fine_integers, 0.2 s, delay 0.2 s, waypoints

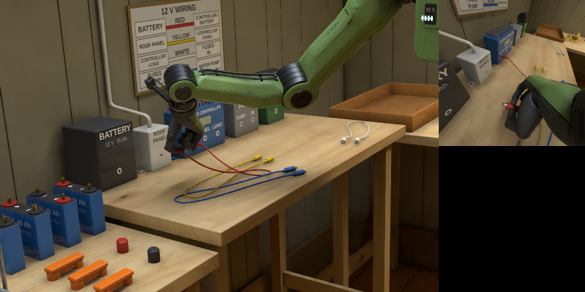R 473 -509 89, 34 -22 -91, -86 -46 -21, 1, tips 18 35 105, 20 57 107, 6 45 62, -10 44 55. Base. Camera 1079 902 530, -44 -86 -27, -88 47 -6
47261,-50907,8866,26014,-16318,6513,101,1767,3500,10521,1998,5707,10728,650,4493,6171,-1011,4363,5523,0,0,0

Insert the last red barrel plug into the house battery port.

46869,-51050,9122,25994,-16296,6504,25,1873,4341,10017,2073,4627,10099,647,4604,6037,-1006,4363,5450,1512,-10,-155
